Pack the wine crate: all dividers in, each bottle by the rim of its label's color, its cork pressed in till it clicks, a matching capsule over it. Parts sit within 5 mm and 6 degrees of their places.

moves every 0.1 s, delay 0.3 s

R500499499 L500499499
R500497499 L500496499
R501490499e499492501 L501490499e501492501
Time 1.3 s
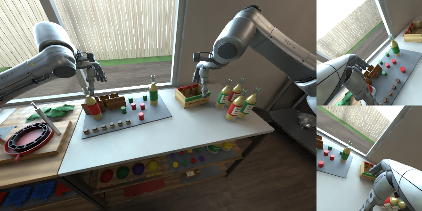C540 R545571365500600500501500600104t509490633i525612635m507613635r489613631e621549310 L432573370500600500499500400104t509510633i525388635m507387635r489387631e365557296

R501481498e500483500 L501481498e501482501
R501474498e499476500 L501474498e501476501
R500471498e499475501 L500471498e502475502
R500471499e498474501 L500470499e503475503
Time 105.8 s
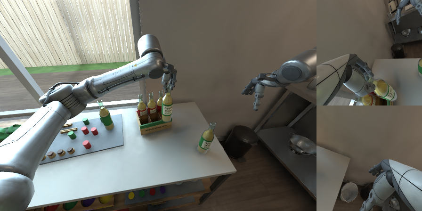C540 R609589366499600500521500598104t509490633i525612635m507613635r489613631e650549267 L510581380500600501439501420019t516468634i526433636m506433635r489453560e419565331

L454484507500497501500t502467486
L461489506500497500500t502467486
L470495504t502467486
L478499502t502467486
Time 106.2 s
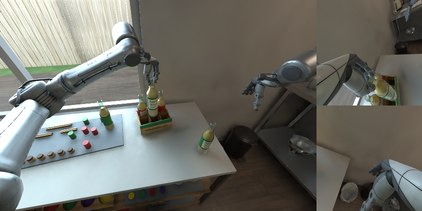C540 R609589366499600500521500598104t509490633i525612635m507613635r489613631e650549267 L489574384500600500443500418019t516468634i526433636m506433635r489453560e404561327

L487502500t502467486
L494502499t502467486
L498500499t502467486
Lt502467486
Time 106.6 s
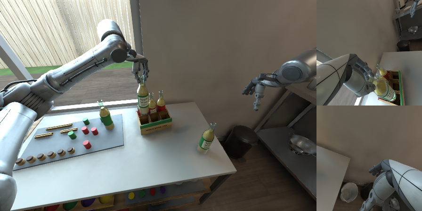C540 R610589366499600500521501598104t509490633i525612635m507613635r489613631e650549266 L478573386501600500444501417019t516468634i526433636m506433635r489453560e395560323

Lt502467487m499516493
Lt502467487
L498498498t502467486
L499500498t502467486
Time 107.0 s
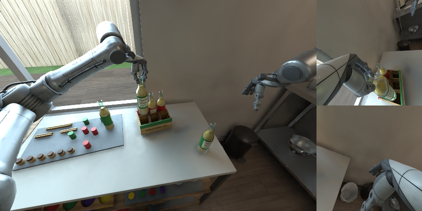C540 R610589366499600500522501598104t509490633i525612635m507613635r489613631e650549266 L477574386500600500444500417019t516468634i526433636m506433635r489453560e394561322

L499503498t502467486
L499507498t502467486
L499511499t501467487
L500515499t501467487
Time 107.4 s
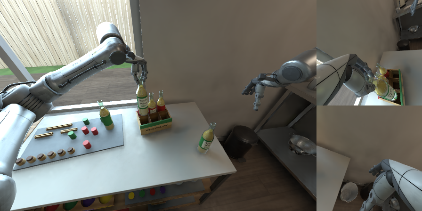C540 R609589366499600500522500598104t509490633i525612635m507613635r489613631e650549266 L477575386500600500444500417019t516468634i525433636m505433635r489453560e394561322

L500518498t501467487
L499520498t501467486
L499520498t501467486
L499521498t501467486
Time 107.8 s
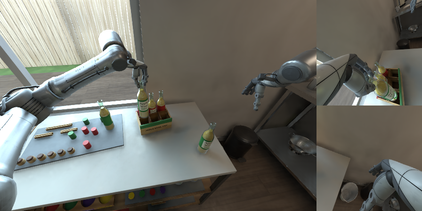C540 R609589366499600500522500598104t509490633i525612635m507613635r489613631e650549266 L478581386500600500444500417019t516468634i525433636m505433635r489453560e394565321

L499522498t501467487
L499525499t501467487
L499528499t500467487
L499529498t500467487
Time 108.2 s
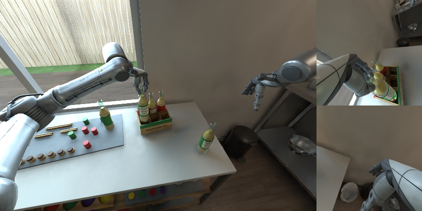C540 R609589366499600500521500598104t509490633i525612635m507613635r489613631e650549266 L478591386500600500444500417019t516468634i525433636m505433635r489453560e393570320

L499528498t500467487
L499524498t500467486
L499521498t500467486
L499514498t500467487
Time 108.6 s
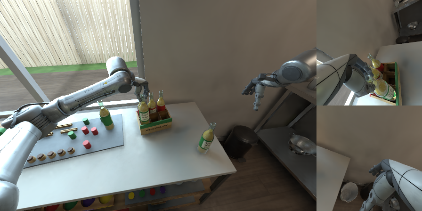C540 R610589366499600500522501598104t509490633i525612635m507613635r489613631e650549266 L478604386500600500444500417019t516468634i525433636m505433635r489453560e393578317

L499509499500499500500t500467487
L499504499t500467487
L499502498t500467487
L499499498t499467487
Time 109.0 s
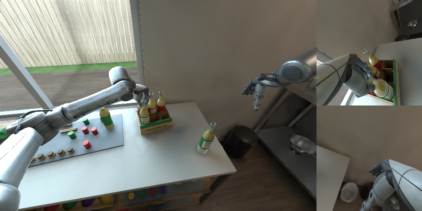C540 R610589366499600500521500598104t509490633i525612635m507613635r489613631e650549266 L478612386500600500444500417019t516468634i525433636m505433635r489453560e393584315

Lt499467487
Lt499467487
Lt499467487
L499500499t499475491i498514495m500512495
Lt499491498i499505499m500504499
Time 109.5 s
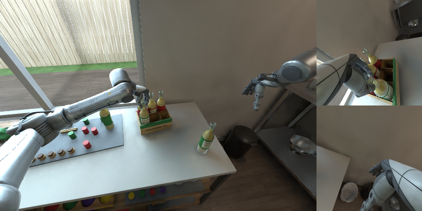C540 R610589366499600500522500598104t509490633i525612635m507613635r489613631e650549267 L478614386500600500445500416019t515468634i525433636m505433635r489453560e393585315

L499499498t500501500i500499500m500499500
hold
L499499499i500499500m500499500
Lt500500499i500499500m500499500
Lt500502500i500497500m500497500
Lt499505499i500493499m500493499r500502503
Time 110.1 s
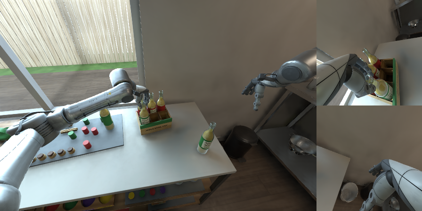C540 R609589366499600500521500598104t509490633i525612635m507613635r489613631e650549267 L478614386500600500445500416023t515471634i526431636m505432636r489453560e393585315

Lt499506500i500493500m501493500r500503507
Lt500503500r500503507
L499498499i500498500r500501507
L499490499t500502500i500496500m501496500
L499481499r500500503
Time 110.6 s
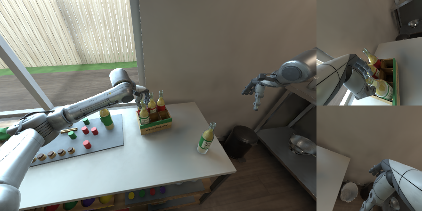C540 R609589366499600500522500598104t509490633i525612635m507613635r489613631e650549267 L478614386500600500445500416034t514475634i526425635m506425635r489455563e393585315

L498473499i500497500e500482507
L495469499500498500500
L482471499500495500500r500500501
L467476500500492500500
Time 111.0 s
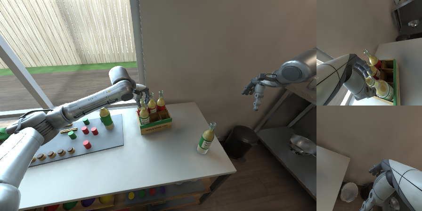C540 R609589366499600500522500598104t509490633i525612635m507613635r489613631e650549267 L478611386500600500445500416041t514478634i526421636m507421636r489456570e393583316

L453485500500491500500
L447492500500491500500
L445497500500491500500
L445497501500491500500
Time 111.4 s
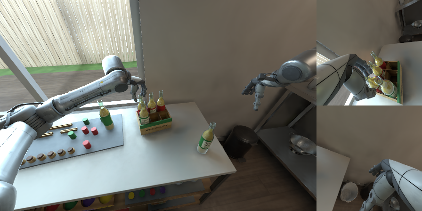C540 R609589366499600500522500598104t509490633i525612635m507613635r489613631e649549267 L473601387500600500449500414042t514478634i526420636m507420636r489456571e388576316

L446497501499491500500
L446497501499491500500
L445497501500491501500
L446497501500491501500
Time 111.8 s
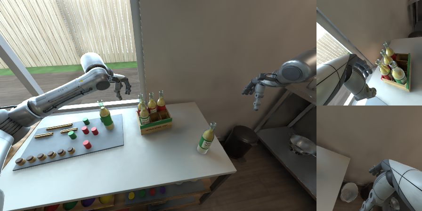C540 R610589366499600500521500598104t509490633i525612635m507613635r489613631e650549267 L450597387500600501462501407042t514478634i526420636m507420636r489456571e377574307

L449501500500491500500e482493479
L455506500500492500500e486494483
L470512500500495501500
L486515499
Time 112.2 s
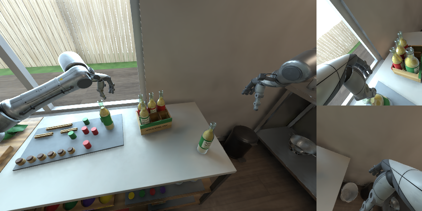C540 R610589366499600500521500598104t509490633i525612635m507613635r489613631e650549267 L430597388500600500473500404042t514478634i526420636m507420636r489456571e367571297

L496511499
hold
hold
hold
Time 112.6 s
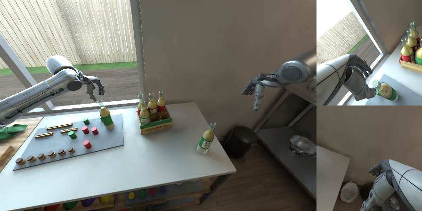C540 R610589366499600500521500598104t509490633i525612635m507613635r489613631e650549267 L415601389500600500482500402042t514478634i526420636m507420636r489456571e362570291

L500499499
hold
L501499500
hold
hold
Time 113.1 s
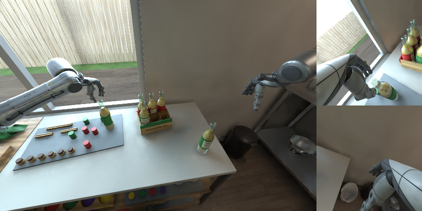C540 R610589366499600500522500598104t509490633i525612635m507613635r489613631e650549267 L414602389500600500482500402042t514478634i526420636m507420636r489456571e362571291

hold
L500507498t500497500i500504500m500504500
L500515499t501495500i500506500m500506500
L500520499i500506500
L500520499t501496501i500506500m500506500
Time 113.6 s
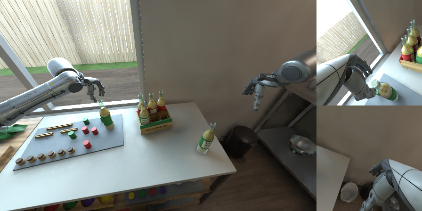C540 R610589366499600500521500598104t509490633i525612635m507613635r489613631e650549267 L415602389500600500482500402042t514478634i526420636m507420636r489456571e362571291

L499520498t500497501i500506500m500506500
L499516499t501496500i500506500m500506500
L500509499t501494500i500506500m500506500
Lt501494500i500506500m500501500
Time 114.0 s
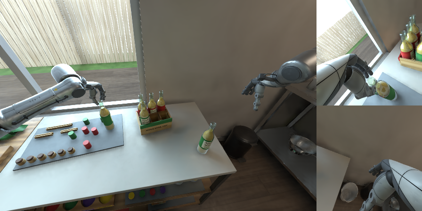C540 R610589366499600500522500598104t509490633i525612635m507613635r489613631e650549267 L415610389500600500482499402031t515473634i526427636m507426636r489456571e363575290

Lt501493498i499504499m500504498
Lt502480493i498509496m499509495r500500497
Lt503469488i497515494m499515493
Lt504467487i497516494m499516493r500500497
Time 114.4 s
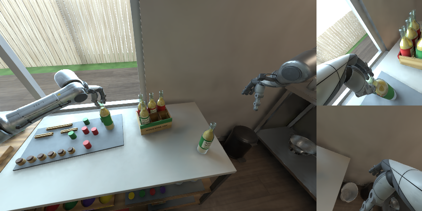C540 R610589366499600500522500598104t509490633i525612635m507613635r489613631e650549267 L415614389500600500482500402022t515470635i526432636m507432636r489456571e363577289

Lt503467487i497517494m499516493r500500497
Lt503467487r500500497
Lt503468487r500500497
Lt503468487r500499497
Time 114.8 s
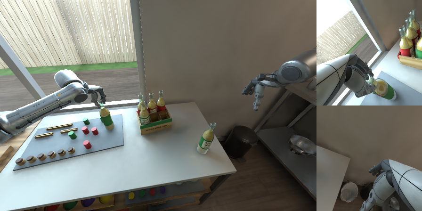C540 R610589366499600500522500598104t509490633i525612635m507613635r489613631e650549267 L415614389500600500482500402019t515468634i525433635m507433635r489456569e363577289

Lt503468487r500499497
L499496499t503468487r500499497
L499492499t503468487r500499497
L500484499t503468487
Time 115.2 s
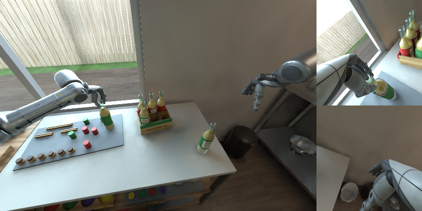C540 R610589366499600500522500598104t509490633i525612635m507613635r489613631e650549267 L415614389500600500481500402019t516468634i525433635m506433635r489456565e363577289

L502474498t502468487r500499498
L505463497501501499500t502468487i498518493
L508454497500503499500t502468487
L512448497500504500500t502468487
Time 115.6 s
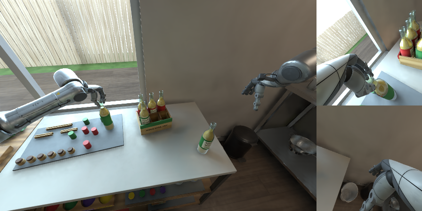C540 R610589366500600500522501598104t509490633i525612635m507613635r489613631e650549267 L415612388500600499482499402019t516468634i525433636m506433635r489454561e363576289

L516447496500504500500t502468487
L522448495500504500500t502468487
L527450494500504500500t502468487
L533454493500504500500t502468487
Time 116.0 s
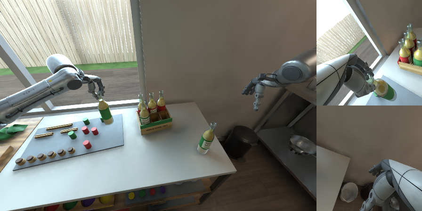C540 R610589366500600500522500598104t509490633i525612635m507613635r489613631e650549267 L418596388500600500478500402019t516468634i527433635m506433635r489454560e363569292

L537457492500504500500t502468487
L541460492500504500500t501468487
L544464491500504500500t501468487
L545467491500504500500t501468487
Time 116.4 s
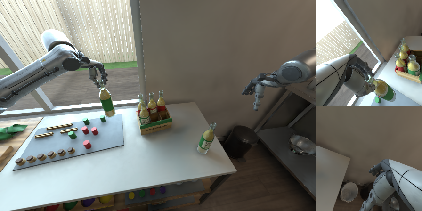C540 R610589366500600500522500598104t509490633i525612635m507613635r489613631e650549267 L427579387500600500474500404019t516468634i527433635m506433635r489454560e367561299

L546468491500504500500t501468487e527482524
L547468492500504499500t501468487
L547468493500503499500t501468487
L546469496500503499500t501468487
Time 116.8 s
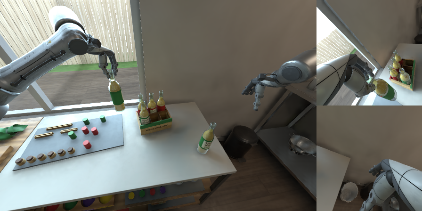C540 R610589366500600500522500598104t509490633i525612635m507613635r489613631e650549267 L446563383500600500468500405019t516468634i527434635m506433635r489454560e376554309

L546469500500504500500t501468487
L545471505500504500500t501468487
L544474510501504500500t501468487
L540483514501504499500t501468487
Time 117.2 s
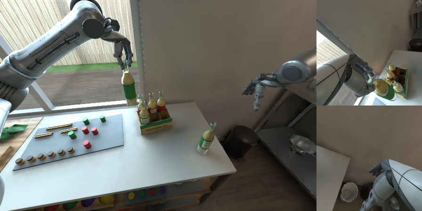C540 R610589366500600500522500598104t509490633i525612635m507613635r489613631e650549267 L463553381500600500464500407019t516468634i527434635m506433635r489454560e389546319

L534494515501504499500t501468487
L526509514501503499500t501468487
L519522512t501468487
L511536508t501468487
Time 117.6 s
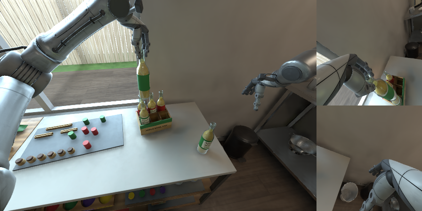C540 R609589366499600500522501598104t509490633i525612635m507613635r489613631e650549267 L484542386500600499458499409019t516468634i527434635m506433635r489454560e406538327

L505544504t501468487m500516493
L500546500t500468487
L499541498t500468487
L499532498t500468487e495519498
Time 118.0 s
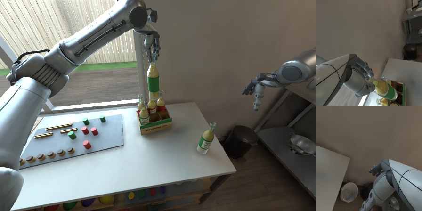C540 R609589366499600500522500598104t509490633i525612635m507613635r489613631e649549267 L493551391500600500455500411019t516468634i527434635m506433635r489454560e413543330

L499523498t500468487
L499514498500500500500t500468487
L498507498t500468487
L498501498t500468487
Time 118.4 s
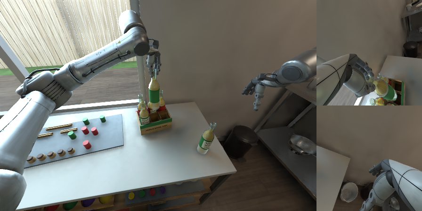C540 R609589366499600500521500598104t509490633i525612635m507613635r489613631e650549266 L494569392500600500455500411019t516468634i527434635m507433635r489454560e410554329

Lt500468487
Lt500468487
Lt500468487i496518493
Lt500468487
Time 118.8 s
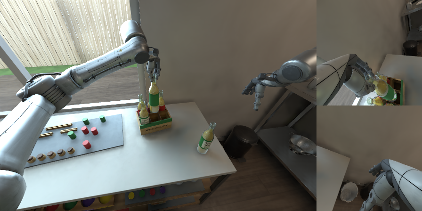C540 R609589366499600500522500598104t509490633i525612635m507613635r489613631e650549266 L494574392500600500455500411019t516468634i527434635m507433635r489454560e409557329

Lt500468487
Lt500468487
L498496498t500468487
Lt500468487
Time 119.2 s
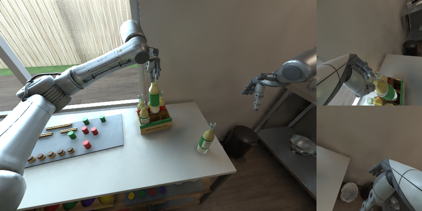C540 R609589366499600500521500598104t509490633i525612635m507613635r489613631e650549266 L494574392500600500455500411019t516468634i526434635m507433635r489454560e409557329

Lt500468487
L498497498t500468487
Lt500468487
L498498498t500468487
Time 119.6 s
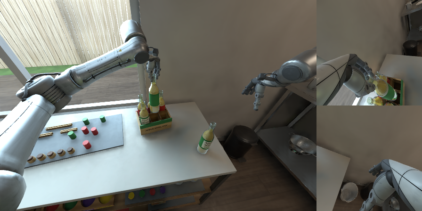C540 R609589366499600500521501598104t509490633i525612635m507613635r489613631e650549266 L494574392500600500455500411019t516468634i526434635m507433635r489454560e409557329

L499501498t500468487
L499505499t500468487
L499509499t500468487
L498513499t500468487
